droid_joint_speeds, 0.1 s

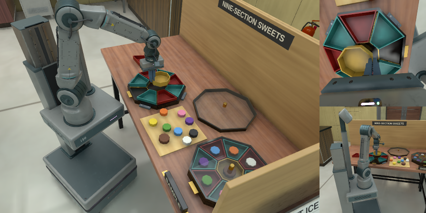R joints -32 6 27 115 -3 59 87, 275 335 81, 0 2 -100, -45 -89 -1, 2. Torso joints 325. Base. Camera 914 -368 790, -46 56 -69, 75 66 3

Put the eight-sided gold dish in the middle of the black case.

[0.01, -0.05, -0.01, 0.12, 0.00, -0.04, -0.04, 1.00, 0.000, 0.000, 0.000, 0.00]
